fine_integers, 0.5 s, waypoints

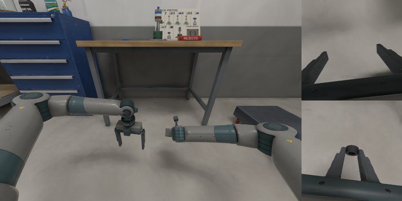R 734 -68 187, 71 0 -71, 0 -100 0, 32. L 547 189 241, 0 0 -100, -1 -100 0, 128. Base. Head 9 29. Camera 144 14 777, 86 13 -48, 15 -99 0
73374,-6820,18685,-28990,54,-12033,3224,54687,18915,24116,-31415,82,21,12765,0,0,0,1501,5007

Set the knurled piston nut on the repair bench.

73347,-6793,31556,-28981,57,-12051,2043,54747,18875,36905,-31409,82,3,12765,-40,-6,2,1514,5008
